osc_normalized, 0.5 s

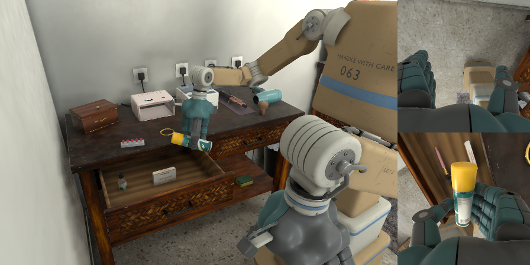R 454 -432 215, 19 9 -98, -47 -87 -17, 42, tips 0 -36 180, 43 31 184, 14 31 184, -14 31 184, -43 31 184. L 654 241 333, 0 0 -100, 0 -100 0, 156, tips 0 97 180, 43 -93 183, 14 -93 183, -14 -93 183, -43 -93 183. Camera 935 413 783, -45 -75 -48, -86 51 0

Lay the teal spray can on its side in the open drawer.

[0.077, 0.188, -0.201, 0.040, 0.483, -0.137, 0.65, 0.000, 0.000, 0.000, 0.000, 0.000, 0.000, 0.000, 0.000, 0.000, 0.000, 0.000, 0.000, 0.000, 0.000, 0.000, 0.002, 0.001, -0.001, 0.000, 0.000, 0.000, -1.00, 0.000, 0.000, 0.000, 0.000, 0.000, 0.000, 0.000, 0.000, 0.000, 0.000, 0.000, 0.000, 0.000, 0.000, 0.000]
